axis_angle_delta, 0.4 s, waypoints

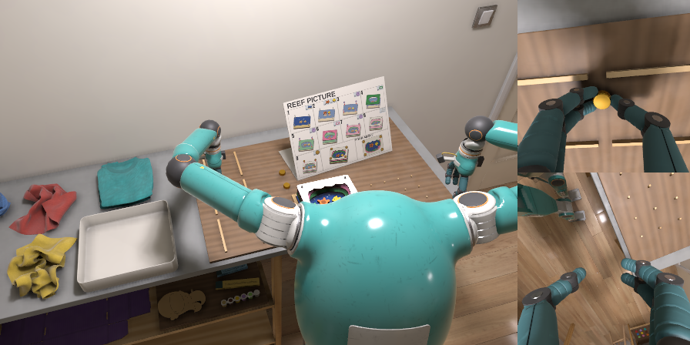R 295 -316 187, -1 1 -100, 99 -13 -1, 49, tips 0 -34 145, 12 32 146, -12 32 146. L 507 459 30, -2 -1 -100, 99 12 -2, 16, tips 0 17 145, 12 -16 146, -12 -17 146. Base. Camera -611 252 1174, 71 3 -71, 1 -100 -4

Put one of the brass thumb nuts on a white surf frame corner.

right position: 0.0 0.0 0.0; gripper: 4.9; thumb: 0.0 0.0 0.0; index: 0.0 -0.1 0.0; middle: 0.0 0.0 0.0
left position: -0.3 -0.9 2.5; rotation: -0.05 -0.17 0.98 2.7; gripper: 0.1; thumb: 0.0 -1.3 -0.5; index: 0.0 1.0 -0.3; middle: 0.0 0.9 -0.3
base: 0.0 0.0 0.0
